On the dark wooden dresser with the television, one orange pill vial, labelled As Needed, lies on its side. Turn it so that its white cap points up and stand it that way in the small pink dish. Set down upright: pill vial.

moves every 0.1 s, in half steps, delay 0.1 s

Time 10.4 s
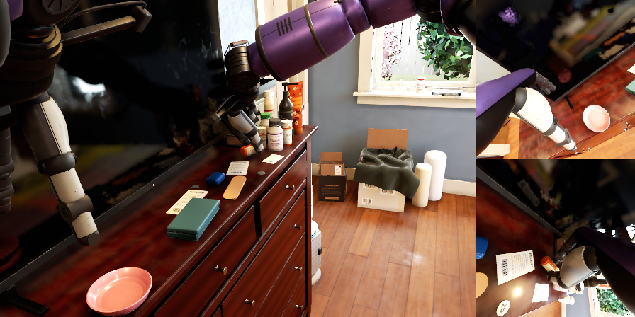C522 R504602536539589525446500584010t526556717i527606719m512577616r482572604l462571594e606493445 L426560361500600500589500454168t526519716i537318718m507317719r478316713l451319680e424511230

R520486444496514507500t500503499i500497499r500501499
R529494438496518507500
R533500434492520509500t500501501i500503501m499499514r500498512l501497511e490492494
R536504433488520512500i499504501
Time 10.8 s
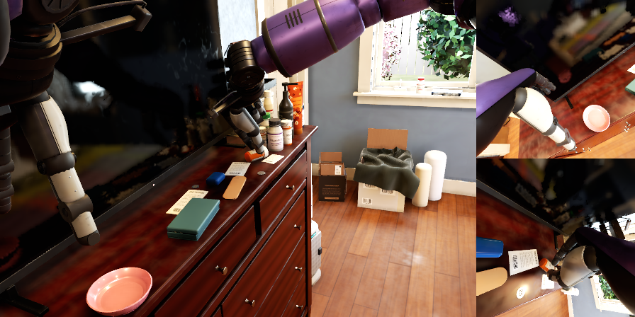C522 R507600523534592520455497589003t526560716i528603718m512577616r483573604l462571594e611490443 L426560361500600499589500454168t526519716i537318718m507317719r478316713l451319680e424511230

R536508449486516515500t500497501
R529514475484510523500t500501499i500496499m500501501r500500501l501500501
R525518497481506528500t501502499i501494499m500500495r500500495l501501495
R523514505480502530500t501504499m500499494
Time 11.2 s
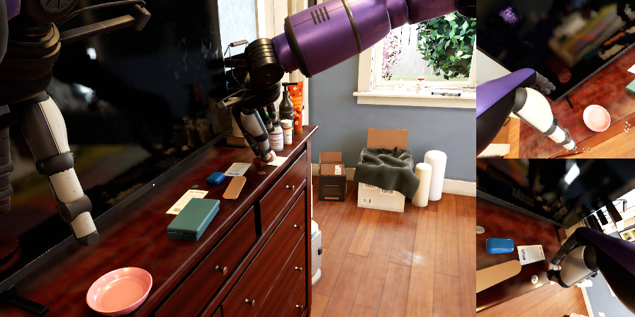C522 R511602513519598511463497593008t525558717i527607719m511576628r483570615l463568604e626493444 L426560361500600500589500454168t526519716i537318718m507317719r478316713l451319680e424511230

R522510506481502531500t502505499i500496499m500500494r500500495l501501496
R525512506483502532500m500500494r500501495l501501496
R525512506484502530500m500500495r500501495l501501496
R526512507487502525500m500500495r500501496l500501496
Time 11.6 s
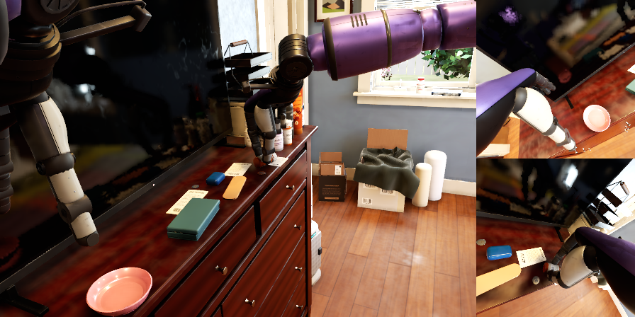C522 R511602513494600499463498593008t525557717i527606719m511576621r483571608l463570597e648513447 L426560361500600500589500454168t526519716i537318718m507317719r478316713l451319680e424511230

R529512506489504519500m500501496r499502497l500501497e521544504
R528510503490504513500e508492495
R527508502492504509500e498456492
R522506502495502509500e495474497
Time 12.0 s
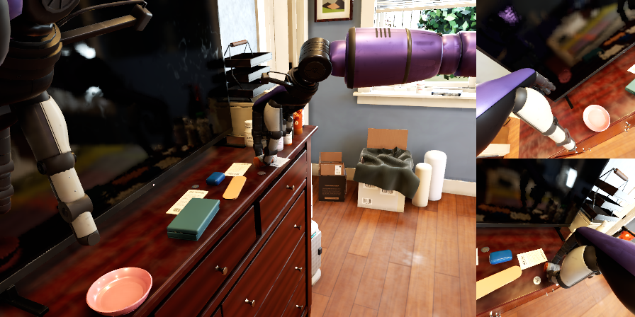C522 R512603513479597492463500593010t526556717i527608720m511577616r482572604l462571594e661533448 L426560361500600500589500454168t526519716i537318718m507317719r478316713l451319680e424511230

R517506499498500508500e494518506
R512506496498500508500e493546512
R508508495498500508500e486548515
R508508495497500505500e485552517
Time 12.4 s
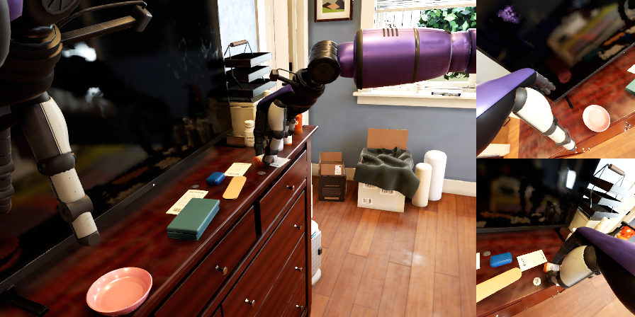C522 R512603514471595489463500593011t527556718i527607720m511577616r482573604l462571594e665531445 L426560361500600500589500454168t526519716i537318718m507317719r478316713l451319680e424511230

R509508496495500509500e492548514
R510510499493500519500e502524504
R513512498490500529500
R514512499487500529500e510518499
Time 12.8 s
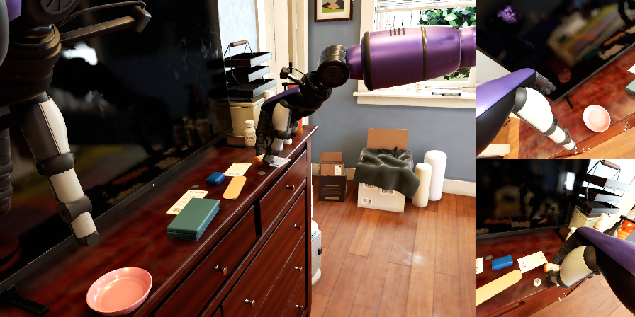C522 R513603514461591485463499593010t527556718i527607720m511577616r482573604l462571594e669525442 L426560361500600500589500454168t526519716i537318718m507317719r478316713l451319680e424511230

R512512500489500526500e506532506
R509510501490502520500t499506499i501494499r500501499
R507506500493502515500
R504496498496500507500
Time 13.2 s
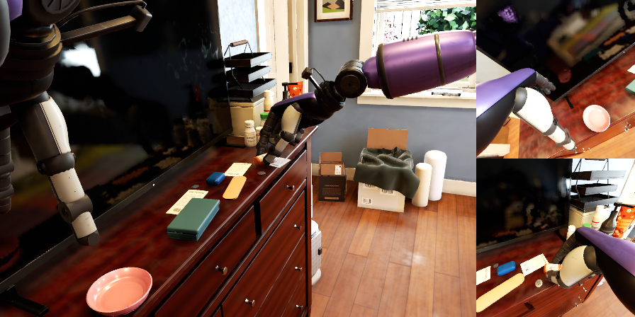C522 R513603514444580479464499593010t527556718i527607720m511577616r482573604l462571594e675522438 L426560361500600500589500454168t526519716i537318718m507317719r478316713l451319680e424511230

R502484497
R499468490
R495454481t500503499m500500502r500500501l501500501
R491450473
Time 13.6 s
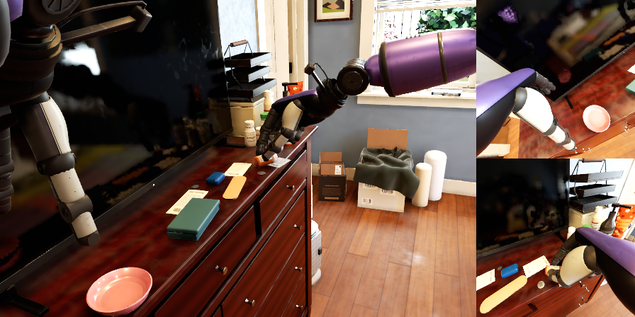C522 R513599513442578477464500593003t526561717i528603719m511577616r483573603l462571594e676522437 L426560361500600500589500454168t526519716i537318718m507317719r478316713l451319680e424511230

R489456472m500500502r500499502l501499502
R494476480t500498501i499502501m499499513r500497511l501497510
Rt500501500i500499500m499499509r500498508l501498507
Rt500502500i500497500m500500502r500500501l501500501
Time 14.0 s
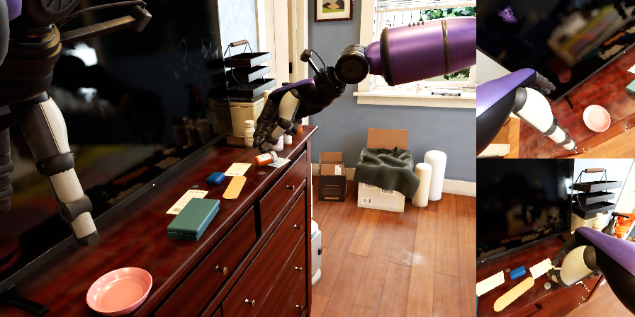C522 R511592508443579478464500593003t526560717i528603719m511576624r483571611l463568600e677519435 L426560361500600500589500454168t526519716i537318718m507317719r478316713l451319680e424511230

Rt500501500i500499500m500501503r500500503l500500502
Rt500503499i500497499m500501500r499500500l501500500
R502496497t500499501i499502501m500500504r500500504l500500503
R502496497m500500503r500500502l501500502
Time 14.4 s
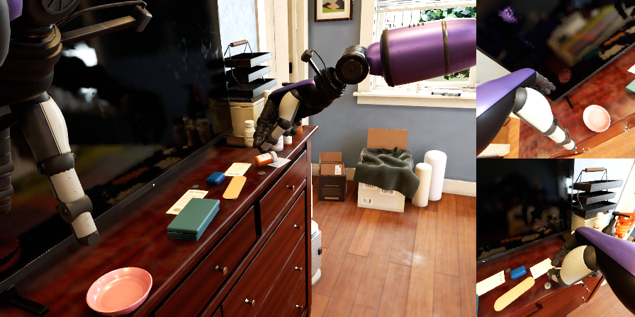C522 R511592509443579478464500593000t526563717i528600719m511577627r482571613l463568602e677519435 L426560361500600500589500454168t526519716i537318718m507317719r478316713l451319680e424511230

hold
R502498497i500501500
R505498499t500498500i500502499 L502498497
R518494501503496495500t500490500i499510499
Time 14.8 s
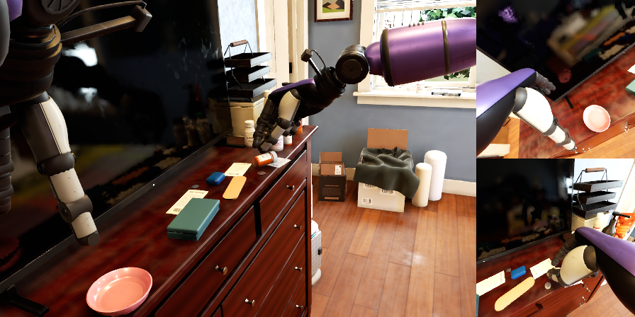C522 R511592508443579478464500593003t526561718i527603720m511576630r483571615l463568604e677519435 L426560361500600500589500454168t526519716i537318718m507317719r478316713l451319680e424511230

R533490508509492489500t500482500i499519500
R543488510511486486500t500483500i499518500
R549488511513484482500i499511500
R549488511513484482500
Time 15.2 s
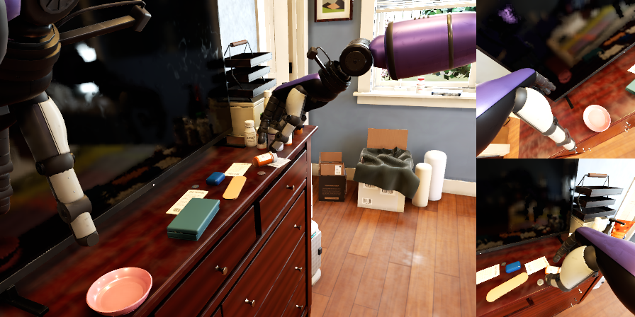C522 R518591511451585479457497590029t526543718i527621719m511577631r483571615l463568604e679518434 L426560361500600500589500454168t526519716i537318718m507317719r478316713l451319680e424511230

R545488511513486482500
R540488508512488484500
R532490505510490487500
R520494503504492493500
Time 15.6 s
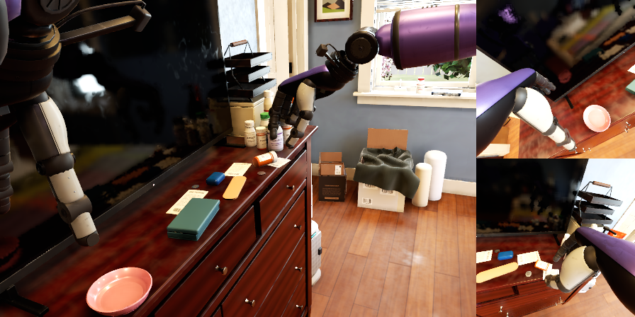C522 R528589514463592484448494585032t526541718i526622719m511577631r483571615l463568604e681516432 L426560361500600500589500454168t526519716i537318718m507317719r478316713l451319680e424511230

hold
hold
hold
hold
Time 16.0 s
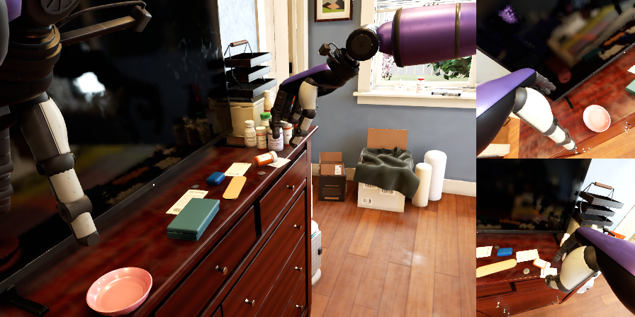C522 R529589514465592484446495584032t526541718i526622719m511577631r483571615l463568604e681516432 L426560361500600500589500454168t526519716i537318718m507317719r478316713l451319680e424511230

hold
R505500499
hold
hold
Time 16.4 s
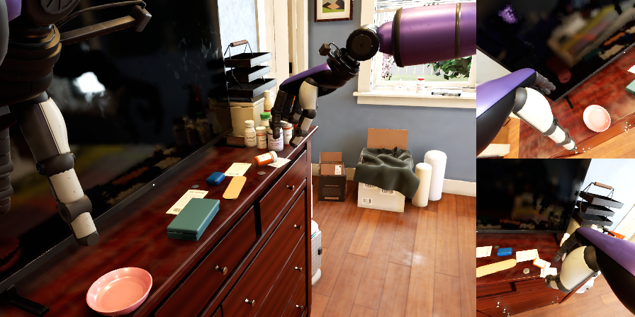C522 R530589514465592484446495584032t526541718i526622719m511577631r483571615l463568604e681516432 L426560361500600500589500454168t526519716i537318718m507317719r478316713l451319680e424511230

hold
R489506503499502502500
R475518506498504503500
R467530508498506503500
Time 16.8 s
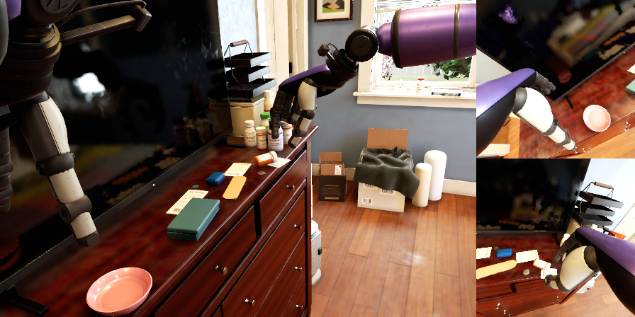C522 R528590515464592483447495585032t526541718i526622719m511577631r483571615l463568604e681517432 L426560361500600500589500454168t526519716i537318718m507317719r478316713l451319680e424511230

R465532507499508506500
R467532504499506506500
R472532499500504504500
R478530498
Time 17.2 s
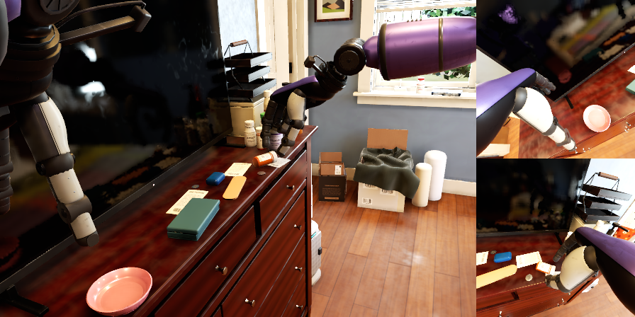C522 R520597516461591482451496587032t526541718i526622719m511577631r483571615l463568604e676522437 L426560361500600500589500454168t526519716i537318718m507317719r478316713l451319680e424511230

R484528495502502504500
R490522494
R492516493
R499508495
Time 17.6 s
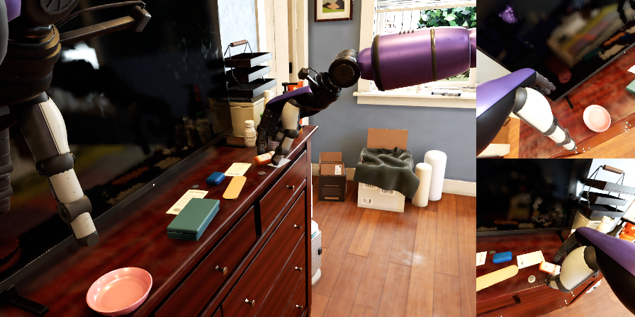C522 R516603516460590483452495588032t526541718i526622719m511577631r483571615l463568604e673525440 L426560361500600500589500454168t526519716i537318718m507317719r478316713l451319680e424511230

hold
R502498497
hold
R501498498500500500500t500506500i500497500
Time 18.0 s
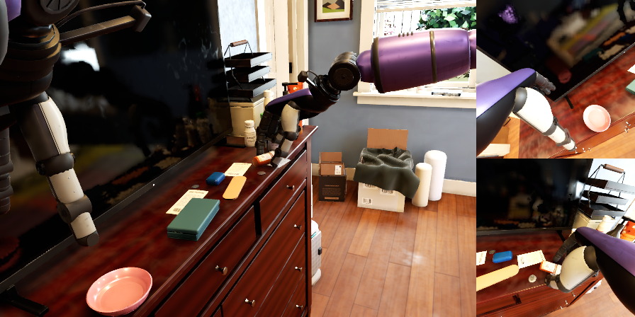C522 R516604516460590484452495588032t526541718i526622719m511577631r483571615l463568604e673525440 L426560361500600500589500454168t526519716i537318718m507317719r478316713l451319680e424511230

Rt500514500i500489500
R504498498i500489500
Rt500512500i500488500
Rt500500499i500496500
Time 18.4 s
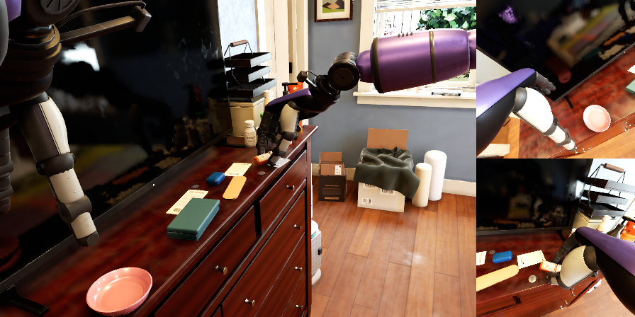C522 R516604516460590483452495588014t526554718i527612719m511576630r483571615l463568604e673525440 L426560361500600500589500454168t526519716i537318718m507317719r478316713l451319680e424511230

Rt500503499i500497499m500500498r500500499l500500499
Rt501506498i501494498m500499494r500500495l500501496
Rt501509498i501493498l501501495
Rm500499494r500500495l502501496
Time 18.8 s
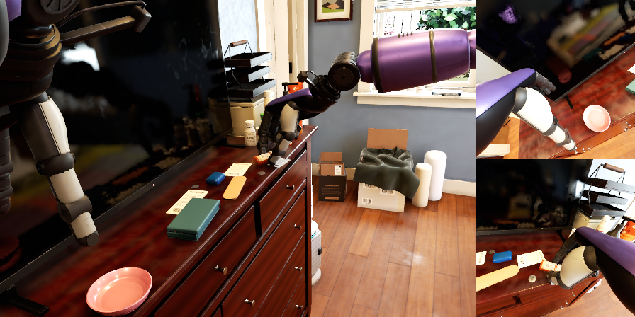C522 R516604516460590484452495588011t526556717i527609719m511576627r483571612l463569602e673525440 L426560361500600500589500454168t526519716i537318718m507317719r478316713l451319680e424511230

Rt501508498m500500494r500500495l501501496
Rm500500494r500501495l501501496
Rm500500495r500501495l500501496
Ri501493498m500500495r499501495l500501496
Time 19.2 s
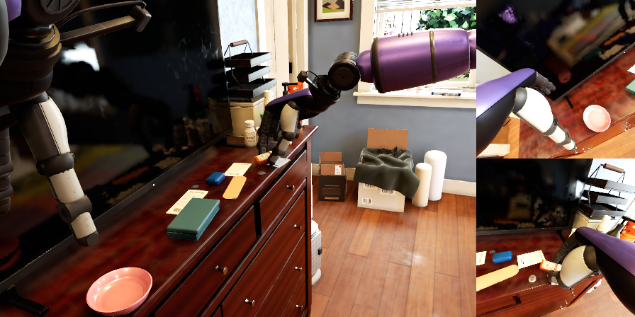C522 R516604516460590484452495588010t526556717i527609719m512576619r483571606l463570596e673525440 L426560361500600500589500454168t526519716i537318718m507317719r478316713l451319680e424511230

R502496497m500500495r499501495l500501496
R502486497m500500495r499501495l500501496
R500476496m500501495r500502496l500501497
R497462489
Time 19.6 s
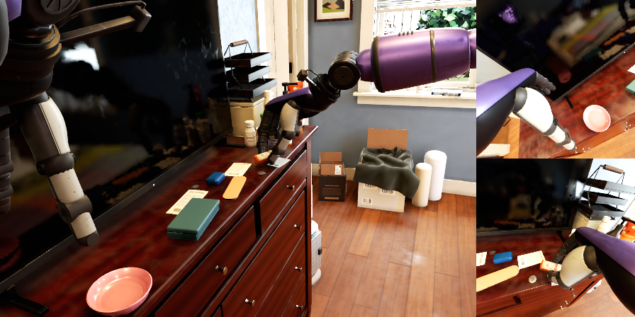C522 R515603516459590484452495588010t526556717i527609719m512576613r483572600l462572591e673525440 L426560361500600500589500454168t526519716i537318718m507317719r478316713l451319680e424511230

R495454481m499502497r500503498l500501498
R491452473
R488456469
R492474479
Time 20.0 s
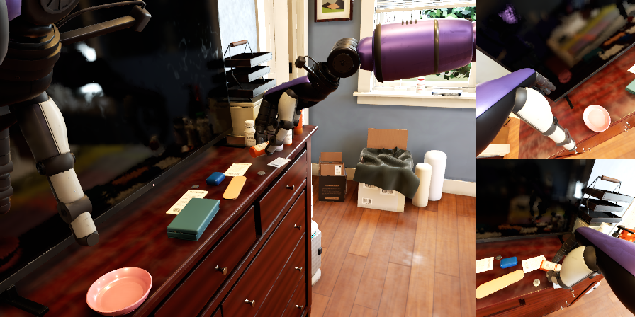C522 R514594512460590484453495588011t526556717i527609719m511578610r483575598l461573589e674523439 L426560361500600500589500454168t526519716i537318718m507317719r478316713l451319680e424511230

R500490493
hold
hold
R493488477506490501500
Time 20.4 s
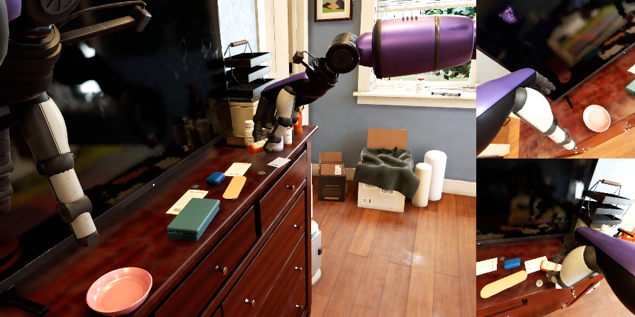C522 R513592511460590484453495588011t526556717i527609719m511578610r483575598l461573589e674523439 L426560361500600500589500454168t526519716i537318718m507317719r478316713l451319680e424511230

R481476454515484502500e483520516
R473470437522478502500
R471470428524476503500
R469472427526474504500
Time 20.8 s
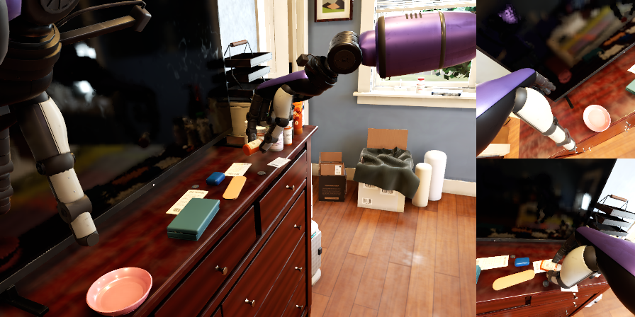C522 R508588501461591490442484580011t526556717i527609719m511578609r483575598l461573589e675520437 L426560361500600500589500454168t526519716i537318718m507317719r478316713l451319680e424511230

R469476427526472504500
R468476426523472505500
R468476426523472505500
R469480427523472505500
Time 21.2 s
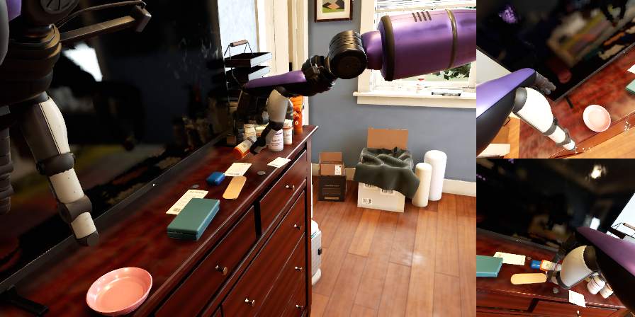C522 R501583486460592500428468562011t526556717i527609719m511578609r483575598l461573589e677518435 L426560361500600500589500454168t526519716i537318718m507317719r478316713l451319680e424511230

R470482426523472505500
R470484426522472506500
R469486427523472505500
R469488427523472505500
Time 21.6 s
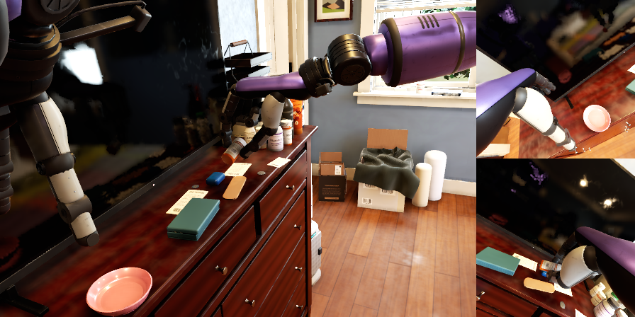C522 R493579471457590510419457539011t526556717i527609719m511578609r483575598l461573589e677519435 L426560361500600500589500454168t526519716i537318718m507317719r478316713l451319680e424511230

R469492427523472505500
R470494426523472505500
R472496427523472505500
R474496428523472505500
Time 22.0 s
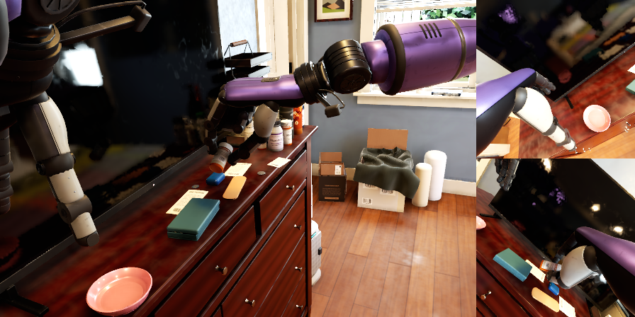C522 R486577457453586518414450513011t526556717i527609719m511578609r483575598l461573589e675524438 L426560361500600500589500454168t526519716i537318718m507317719r478316713l451319680e424511230

R474500428523470505500
R474502428522470506500
R474504428522472506500
R474504431523472505500
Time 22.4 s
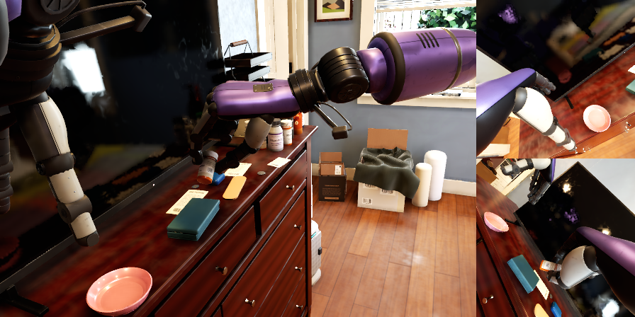C522 R478577442447581524415449485011t526556717i527609719m511578609r483575598l461573589e670529442 L426560361500600500589500454168t526519716i537318718m507317719r478316713l451319680e424511230

R476504432523472505500
R477506434522472506500
R476508436522474506500e421678541
R473510432522472506500
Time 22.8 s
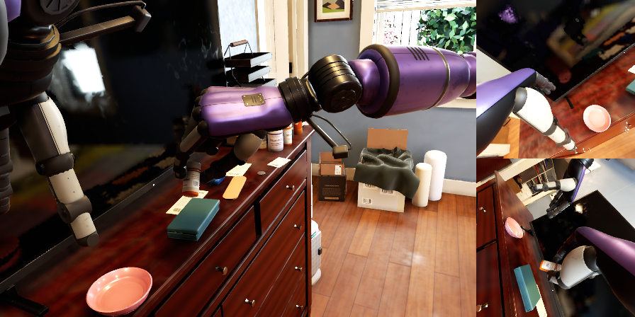C522 R471577427440575528422453459011t526556717i527609719m511578609r483575598l461573589e662545449 L426560361500600500589500454168t526519716i537318718m507317719r478316713l451319680e424511230

R470508426522470506500
R469510427522472506500
R470508430523472505500
R472512431523472505500
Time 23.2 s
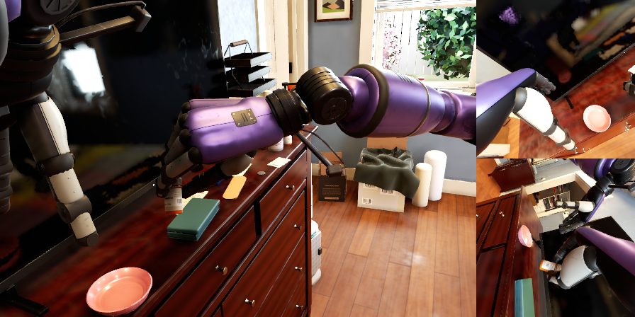C522 R464580412432568528434461436011t526556717i527609719m511578609r483575598l461573589e648570454 L426560361500600500589500454168t526519716i537318718m507317719r478316713l451319680e424511230

R472514431523472505500
R472516431521472504500
R472516431521472504500
R471518433523472505500
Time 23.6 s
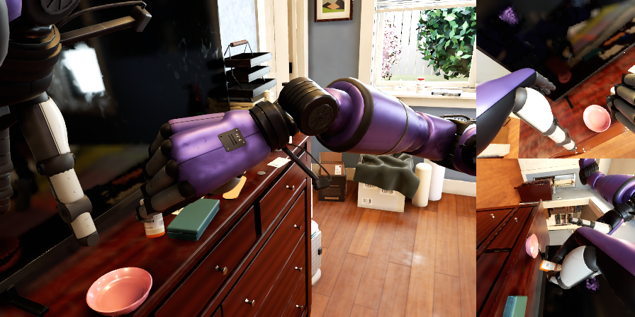C522 R456582398425561527450474417011t527556717i527609719m511578609r483575598l461573589e631583455 L426560361500600500589500454168t526519716i537318718m507317719r478316713l451319680e424511230

R472522434523472505500
R473524437521474504500
R474522439520476503500
R477520449516478500500
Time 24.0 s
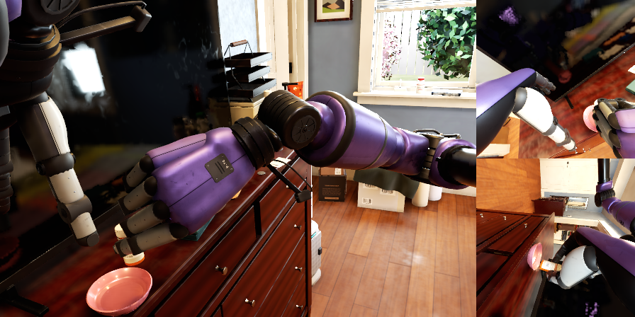C522 R449587383419554522468490406011t527556717i527609719m511578609r483575598l461573589e615591455 L426560361500600500589500454168t526519716i537318718m507317719r478316713l451319680e424511230

R483518459513482501500
R493510477506490501500
R501504494
hold
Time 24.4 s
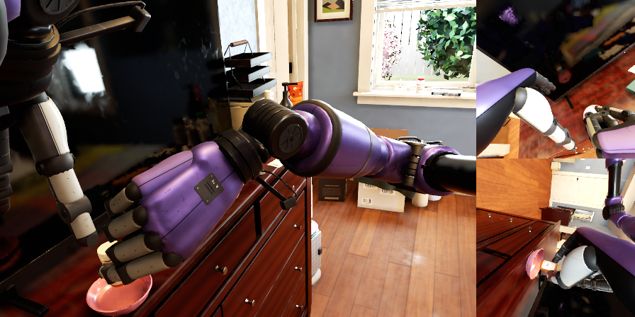C522 R445590376416551519477499403011t527556717i527609719m511578609r483575598l461573589e605594454 L425560361500600500589500454168t526519716i537318718m507317719r478316713l451319680e424511230

hold
hold
hold
hold
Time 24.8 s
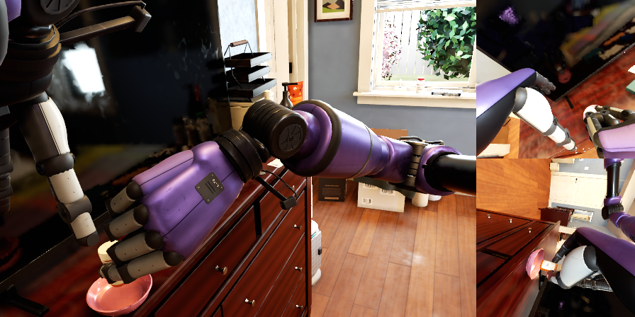C522 R445590376416551518478498403011t527556717i527609719m511578609r483575598l461573589e605594454 L426560361500600500589500454168t526519716i537318718m507317719r478316713l451319680e424511230

R502498501
hold
hold
hold
R504508498
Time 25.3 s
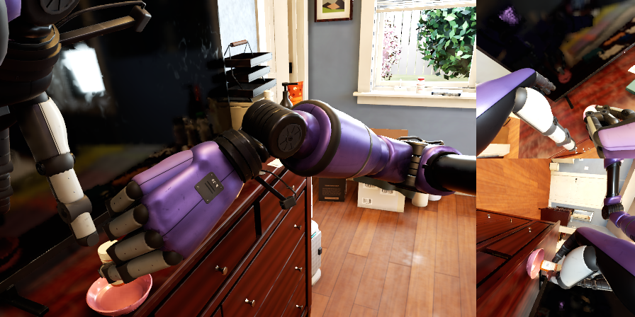C522 R445590376416551518478498403011t527556717i527609719m511578609r483575598l461573589e605594454 L426560361500600500589500454168t526519716i537318718m507317719r478316713l451319680e424511230

R502520497
R502524497500500500500
R504522498
R504518498
